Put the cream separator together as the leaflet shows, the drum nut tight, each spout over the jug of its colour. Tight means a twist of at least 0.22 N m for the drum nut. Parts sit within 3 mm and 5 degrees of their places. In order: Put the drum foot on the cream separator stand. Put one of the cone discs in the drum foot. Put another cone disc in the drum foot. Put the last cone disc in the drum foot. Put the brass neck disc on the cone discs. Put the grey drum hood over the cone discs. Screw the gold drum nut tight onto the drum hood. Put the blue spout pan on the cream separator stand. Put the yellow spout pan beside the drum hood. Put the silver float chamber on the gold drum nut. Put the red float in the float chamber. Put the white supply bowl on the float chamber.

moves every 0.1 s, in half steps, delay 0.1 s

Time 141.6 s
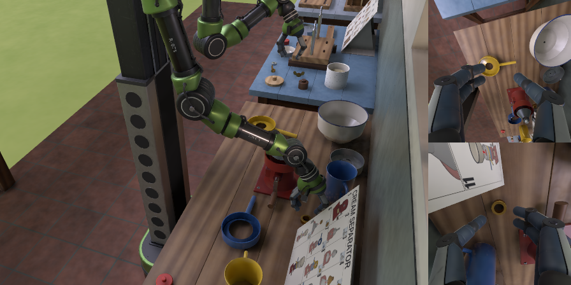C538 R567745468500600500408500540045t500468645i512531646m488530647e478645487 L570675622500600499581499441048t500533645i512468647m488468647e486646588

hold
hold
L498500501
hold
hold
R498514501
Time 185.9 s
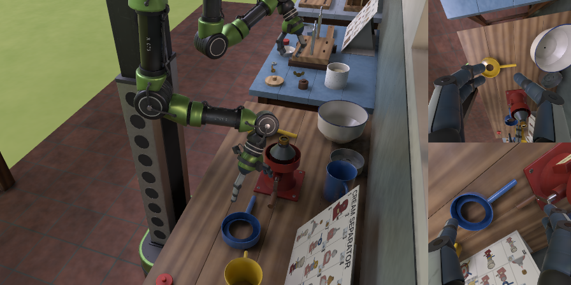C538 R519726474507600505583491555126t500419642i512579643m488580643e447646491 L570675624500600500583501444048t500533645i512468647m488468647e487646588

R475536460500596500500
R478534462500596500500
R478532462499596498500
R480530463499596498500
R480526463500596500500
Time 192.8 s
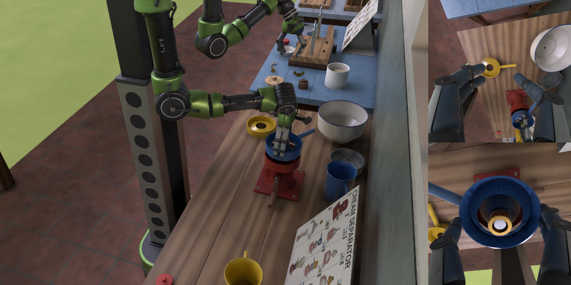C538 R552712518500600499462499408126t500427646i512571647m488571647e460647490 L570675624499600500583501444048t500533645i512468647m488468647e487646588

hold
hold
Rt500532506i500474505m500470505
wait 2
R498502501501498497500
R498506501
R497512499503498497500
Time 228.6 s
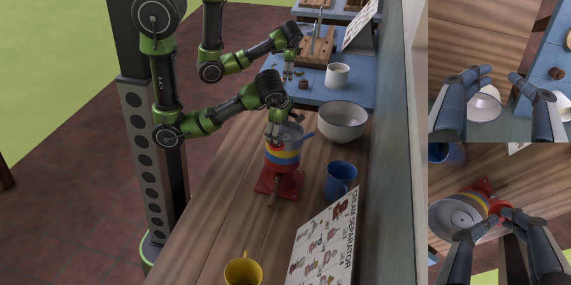C538 R544688498499600499435499424003t500490645i512509646m488511647e459675490 L570702623500600500524500597027t500523646i512479647m488479646e485674592

R545502620502514499500
R534520599504512498500
R520536565501510497500
R509540533501506497500
R503534512
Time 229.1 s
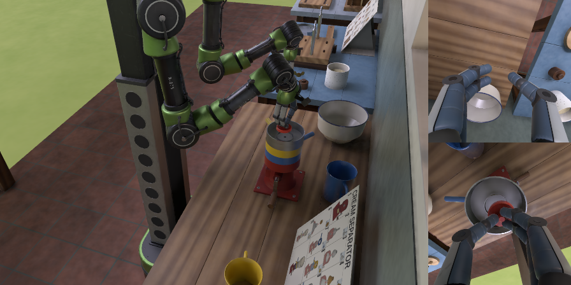C538 R551690518499600499429499429003t500490645i512509646m488511647e464675491 L570702624500600500524500597027t500523646i512479647m488479646e485674592

R499524503
R500514500
hold
hold
hold
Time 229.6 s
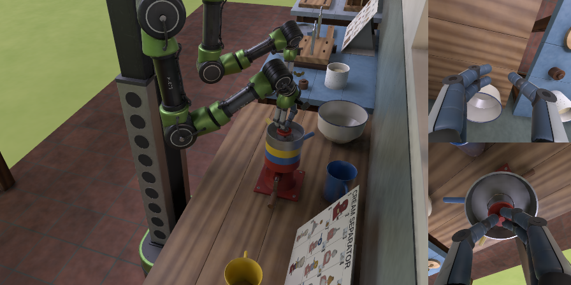C538 R552695519500600499429500430003t500490645i512509646m488511647e463675491 L570702623500600500524500597027t500523646i512479647m488479646e485674592

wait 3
R497498499
hold
hold
R498504496503500501500
R500512494
R501516493
R500518496501500502500
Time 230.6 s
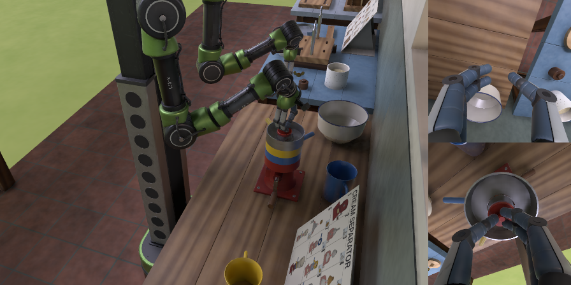C538 R552696518500600500429500430003t500490645i512509646m488511647e462675490 L570702623500600500524500597027t500523646i512479647m488479646e485674592

R501518497
R499516498
hold
R497506499
hold
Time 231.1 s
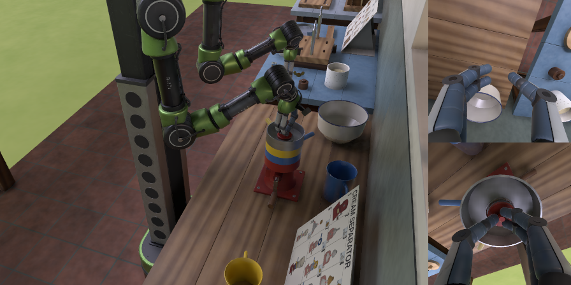C538 R552699518499600500429499430003t500490645i512509646m488511647e462675490 L570702623500600500524500597027t500523646i512479647m488479646e485674592

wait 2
Rt500503499i500498500m500497499
Rt500499500i500499500m500499500
Rt500498500i500502500m500502500
Rt500497500i500503500m500503500
R498500501t500496500i500504500m500504500
Rt500492500i500508500m500507500
Rt500491500i500508500m500507500
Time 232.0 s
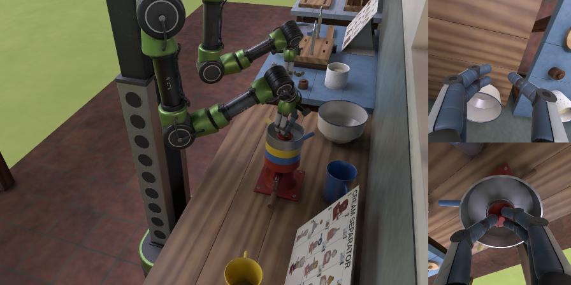C538 R552699518499600500429499430009t500487645i512512646m488514647e462675490 L570702623500600500524500597027t500523646i512479647m488479646e485674592

Rt500492500m500504500
R497496499t500494500i500502500m500501500 L502500499
R497476499t500499500m500499500 L520506496492498501500
R496456495t500502500 L543514493484496504500
R482448473 L574524491474492506500
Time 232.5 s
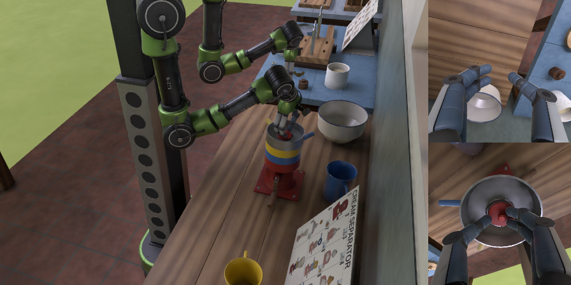C538 R552697518499600501429499430023t500478645i512519646m488518647e463675490 L571703623500600498524502597027t500523646i512478647m488479646e488675593

R468454444 L598534490468490507500
R451470412500504500500 L615540492462486507500
R440482390500506500500 L622542491459484506500
R435492377500510500500 L624542492457482507500
R435498373500514500500 L624542492457482505500
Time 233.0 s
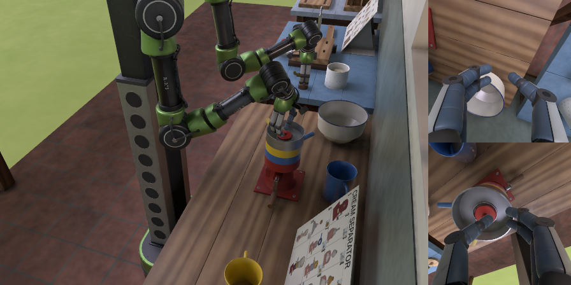C538 R545690504499600501427500431021t500480645i512519646m488518647e455675490 L592711621496597475515526595027t500523646i512478647m488479646e513673599

R435504371500518500500 L624542491457482505500
R437508372498522501500 L623542489458482502500
R436514370498528501500 L612538489461482501500
R438518370498532501500 L598532490467484498500
R438522370498534501500 L572524492476488499500
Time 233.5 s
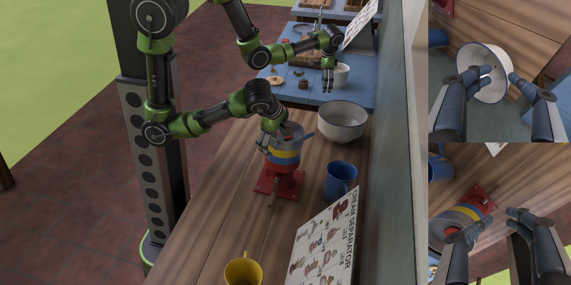C538 R533692478500600502418501442021t500480645i512519646m488518647e446674495 L617719618497585448503553585027t500523646i512478647m488479646e537664607

R436524370498536501500 L552516494482492499500
R433528372496540502500 L530510494
R431528373496542502500 L518506497493496499500
R428530376498544501500
R424528378498544501500
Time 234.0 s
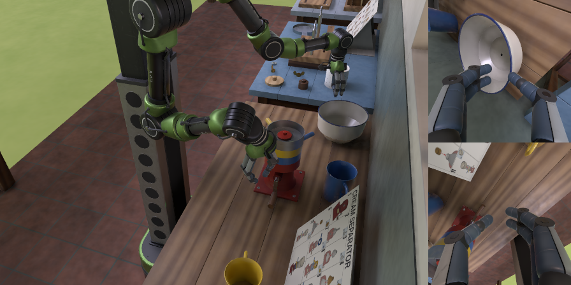C538 R521696453500600502406501466021t500480645i512519646m488518647e448673502 L626722617500579439499561579027t500523646i512478647m488479646e544659610

R420528379498546501500
R419524382496546502500
R421522392496544502500
R428518404496538502500
R442514426498530501500
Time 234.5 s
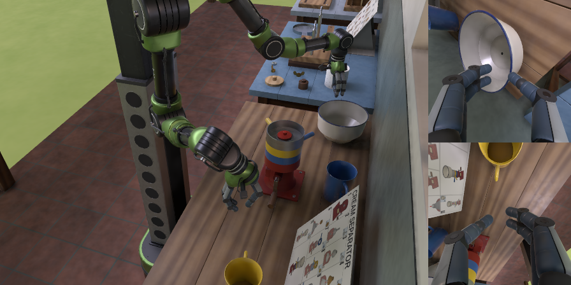C538 R506701430501600501400501495021t500480645i512519646m488518647e454674502 L626723617500579438499562579027t500523646i512478647m488479646e545659611

R457508446498520501500
R471504466498514501500
R481502480
R489502489
hold
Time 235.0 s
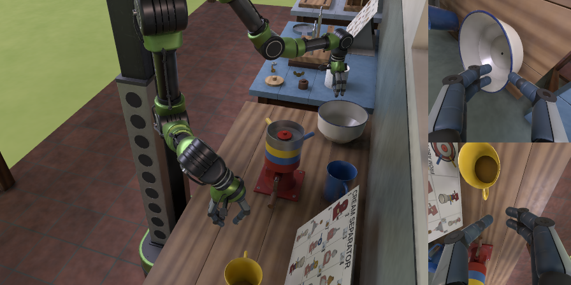C538 R499703421501600501400501508021t500480645i512519646m488518647e456674500 L626723617500579438499562579027t500523646i512478647m488479646e544659611

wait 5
L497496499
hold
hold
hold
L497522497
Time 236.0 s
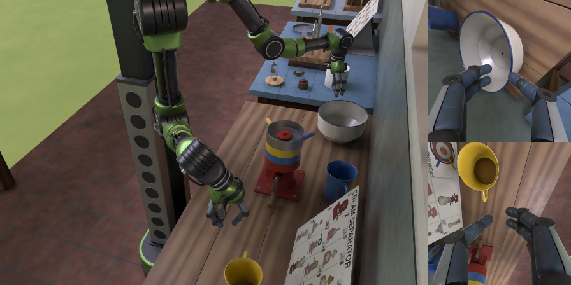C538 R499703421500600500400500508021t500480645i512519646m488518647e456674500 L626722617500579438499562579027t500523646i512478647m488479646e544659610

L498548496
L498574496501502497500
L499586498
L497584499
L497572499t500495500i500504500m500504500
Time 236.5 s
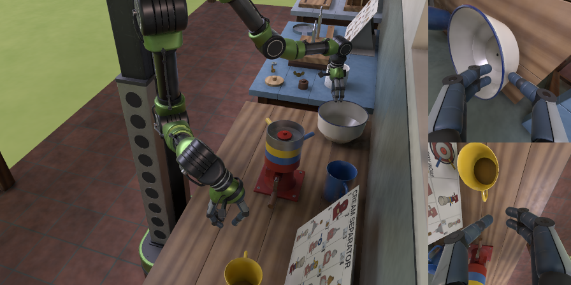C538 R499703421500600500400500508021t500480645i512519646m488518647e456674500 L626734617500579438500562579027t500523646i512478647m488479646e547658611

L497546499500498500500i500505500
L498522501t500494500i500505500m500505500
L498508501t500494500i500505500m500505500
L498502501502498499500t500495500i500505500m500505500
Lt500494500i500505500m500505500
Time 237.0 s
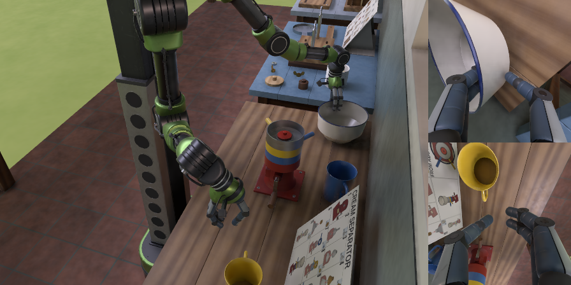C538 R499703421500600500400500508021t500480645i512519646m488518647e456674500 L626742617501579438499562579014t500516646i512484647m488484646e549656612

L497498499t500494500i500505500m500505500
Lt500494500i500505500m500505500
L497498499500498500500t500494500i500505500m500505500
Lt500500499i500506500m500500499
Lt500494497i500504498m500505498
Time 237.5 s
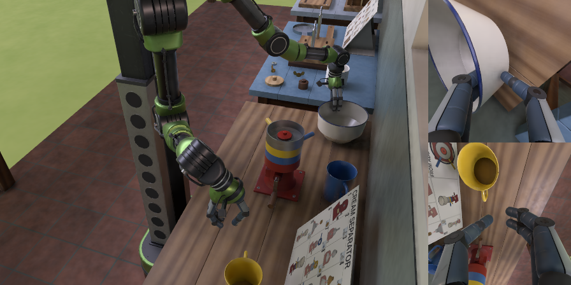C538 R499703421500600500400500508021t500480645i512519646m488518647e456674500 L626742617501579439499561579003t500510647i512490647m488489647e549656612

Lt500483491i500512494m500513494
Lt500474485i500518489m500521490
Lt500473484i500520489m500522489
Li500520489
Lt500476485m500522489
Li500521489
Lt500476486
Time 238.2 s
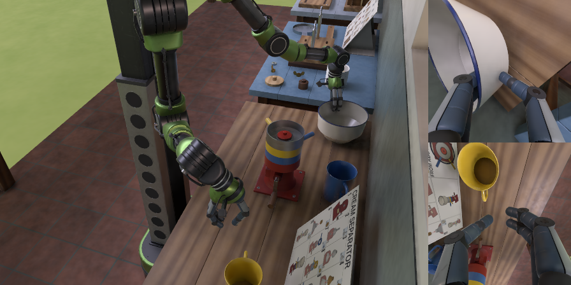C538 R499703421500600500400500508021t500480645i512519646m488518647e456674500 L626742617502579439499561579000t500506644i512492646m488490646e549656612

hold
hold
L497494499
hold
hold
L498496501
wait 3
R497496499 L496492502
R497486499e501486497 L496482500e503484501
R497470499e501470497 L496466500t500477487i500521488m500523488e503468501
R497452499e501454497 L497448499e503452501
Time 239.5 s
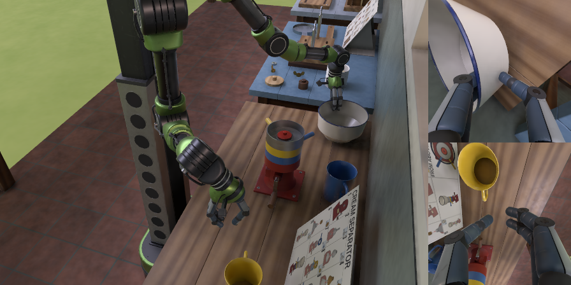C538 R499701421500600500400500508021t500480645i512519646m488518647e456673500 L626740617502579439498561579000t500506644i512492646m488490646e548655611

R496438500e500446496 L497434499e500446500
R496432500e502444495 L498424501e498444501
R497436499e500444496 L498428501496500500500e501442502
R497440499e500444496 L498434501e503442503
R497444499e501446497 L497440499e503442503
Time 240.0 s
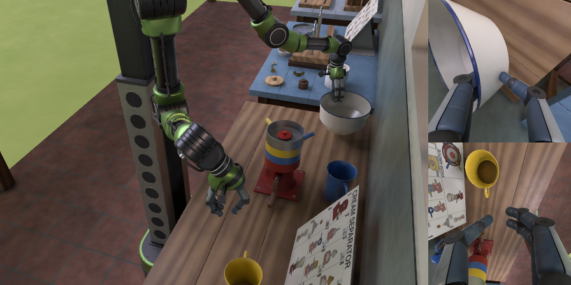C538 R499689421500600500400500508021t500480645i512519646m488518647e456662499 L626727617502579439498561579000t500506644i512492646m488490646e548645611

R497446499e499446498 L497442499e503442503
R497446499e499446498 L498442501e503442501
R497448499e500446500 L498442501e503442503
R497448499e500446500 L498444501e503442503
R496452500e500446500 L497446499e505442502
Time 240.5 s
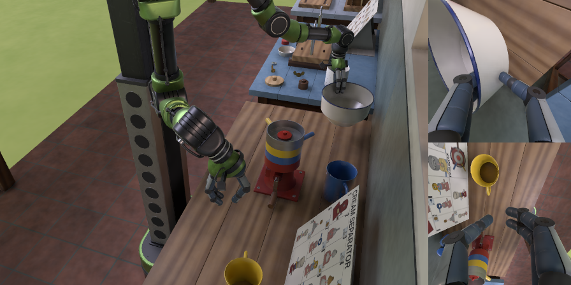C538 R499678421500600500400500508021t500480645i512519646m488518647e456651499 L626717617502579439498561579000t500506644i512492646m488490646e548634611

R496460500e499446503 L497456499t500478488i500522487e508440503
Re499462503 Le508456503
hold
hold
hold
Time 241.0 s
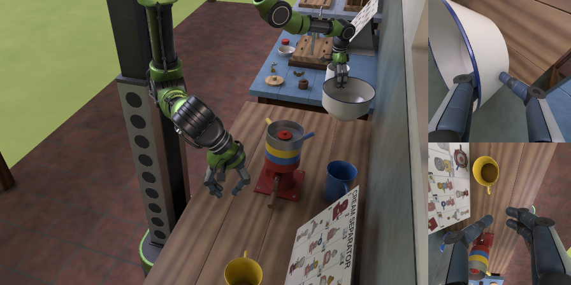C538 R499673421500600500400500508021t500480645i512519646m488518647e456644500 L626712617502579439498561579000t500507644i512492646m488490646e549626612

hold
L490480480496508500500
L484464461496518500500
L477442434496532500500
R497500499 L473426414496540500500
L468414401496548500500
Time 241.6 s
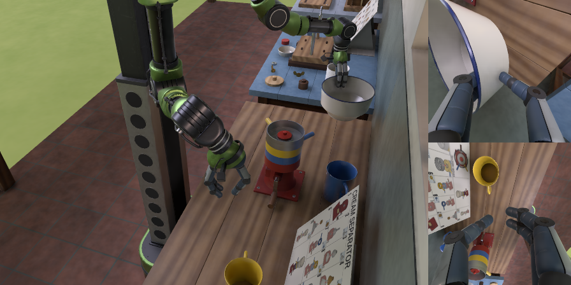C538 R499673421500600500400500508021t500480645i512519646m488518647e456644500 L624707610495579439507561579000t500507644i512492646m488490646e544630607

L466408395496550500500
L465406393494554500500
L464408391494554500500
L461412388494556502500
L458416387494556502500
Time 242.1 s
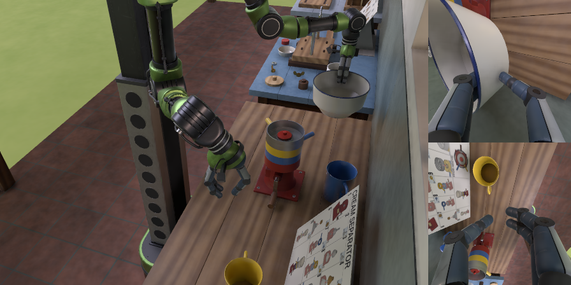C538 R499673421500600500400500508021t500480645i512519646m488518647e456644500 L618689589475579444534562571000t500507644i512492646m488490646e540634598

L455422384494558502500
L452428383494558502500
L447436381496560502500
L444442378497560503500t500479489i500523487
L439450378497562503500
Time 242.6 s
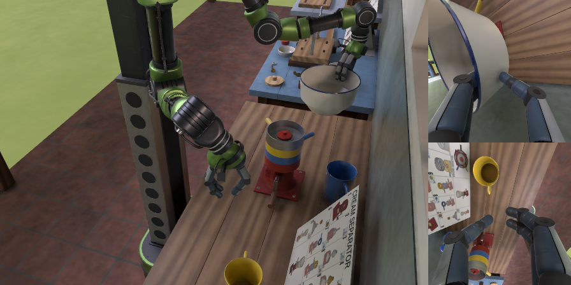C538 R499673421500600500400500508021t500480645i512519646m488518647e456644500 L609675566454578458559562552000t500507644i512492646m488490646e539634589

L438458374497562503500
L434466376497564503500
L432474375497564503500
L427484374497564503500
L425492375497564503500
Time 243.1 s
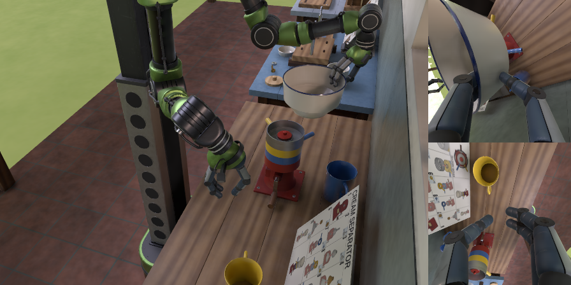C538 R499673420500600500400500508021t500480645i512519646m488518647e456644500 L596669542440578481575563522000t500507644i512492646m488490646e537633577

L423500376497564503500
L422508378497564503500
L426514388500560504500
L431518401500554504500
L448520426499540503500
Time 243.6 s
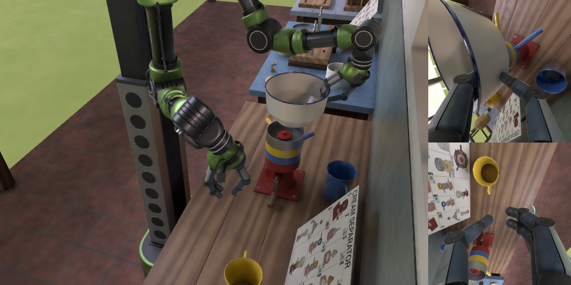C538 R499673420500600500400500508021t500480645i512519646m488518647e456644500 L581670518437577509576564488000t500507644i512492646m488490646e534631564

L463520450499528503500
L479518474
L489512489
L496508500499502503500
Li500524486m500523487
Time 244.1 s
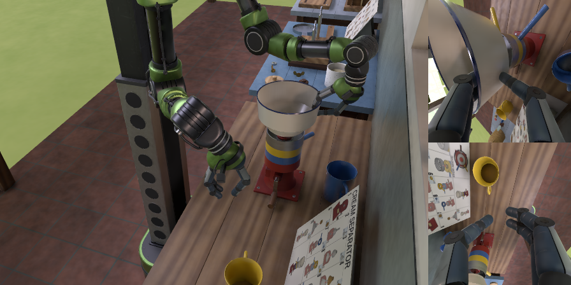C538 R499673420500600500400500508021t500480645i512519646m488518647e456644500 L576674509439577518573564476000t500507644i512492646m488490646e533631561

L499500503502500504500
hold
hold
L499496503502500504500
hold
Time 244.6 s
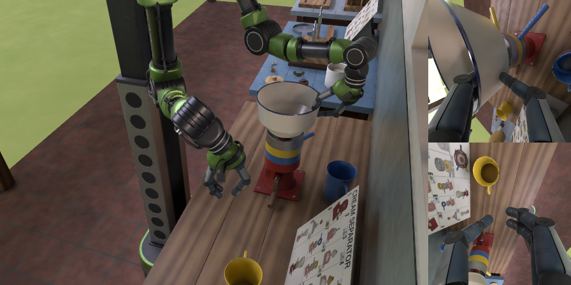C538 R499673420500600500400500508021t500480645i512519646m488518647e456644500 L576675509439577519573564476000t500507644i512492646m488490646e533631561

L499496503502500504500
hold
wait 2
L497500503
L496504506t500480490
L495508509499500503500
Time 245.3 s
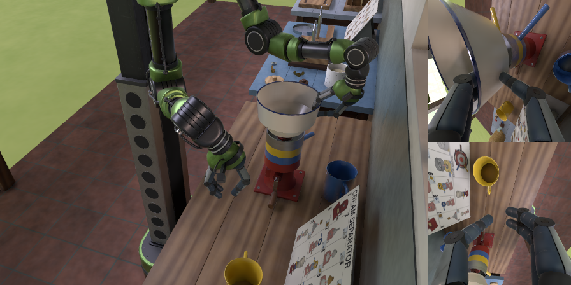C538 R499673420500600500400500508021t500480645i512519646m488518647e456644500 L576675510438576519573565477000t500507644i512492646m488490646e533630561

L497510508
L499512507
L498512505
L498514505
L497512503
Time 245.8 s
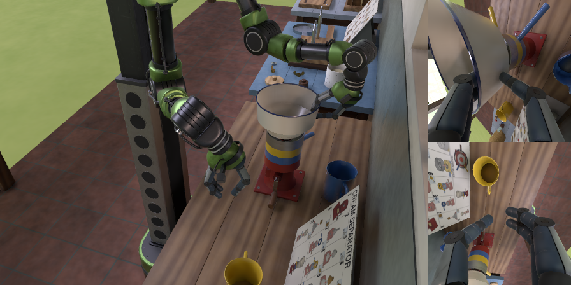C538 R499673420500600500400500508021t500480645i512519646m488518647e456644500 L575678510438576518573564476000t500507644i512492646m488491646e532631562

L497512503
L499512503
L499514503
L499512503
L497508503
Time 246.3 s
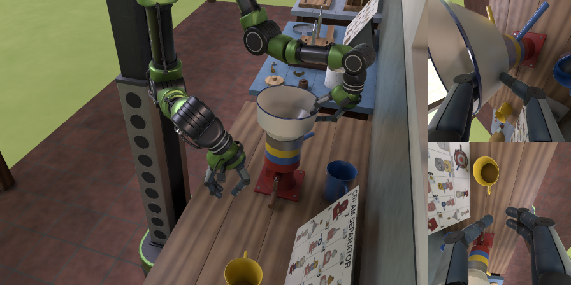C538 R499673420500600500400500508021t500480645i512519646m488518647e456644500 L575681510438576519572565476000t500507644i512492646m488491646e532631562

hold
hold
hold
hold
L497490503499500498500
L497482503498498496500
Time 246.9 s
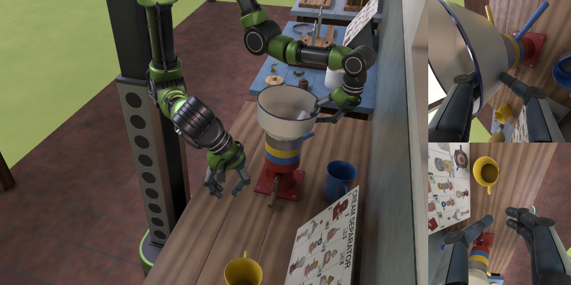C538 R499673420500600500400500508021t500480645i512519646m488518647e456644500 L575681510438576518572565476000t500507644i512492646m488491646e532631562

L497476503498498494500
L499476503495498493500
L501478502494500491500
L500480500494500491500i500524485m500523487
L500482500
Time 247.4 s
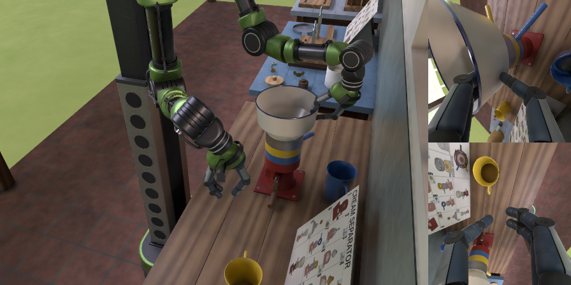C538 R499673420500600500400500508021t500480645i512519646m488518647e456644500 L575678510442580516576560475000t500507645i512492646m488491646e530633563

L499486503498500496500
L499490503
hold
hold
hold
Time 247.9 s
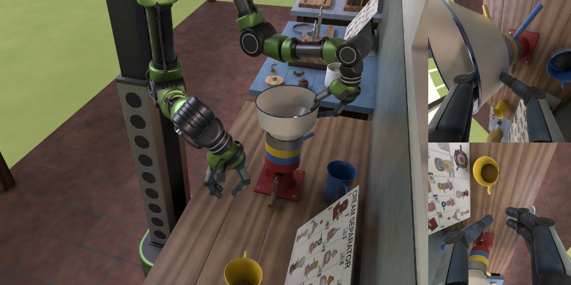C538 R499673420500600500400500508021t500480645i512519646m488518647e456644500 L576676510445582515578557474000t500507645i512492646m488491646e529633564

hold
hold
L500498504
hold
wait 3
L497498503502500504500
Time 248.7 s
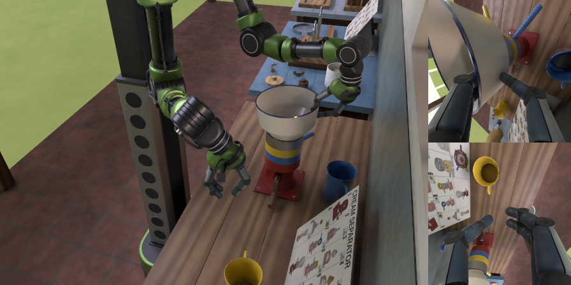C538 R499673420500600500400500508021t500480645i512519646m488518647e456644500 L576676511445582515578557474000t500507645i512492646m488491646e529633564

L497500503500500506500
L498502501502500510500
L498504501502500510500
L498504501505500511500
L499506503505500511500
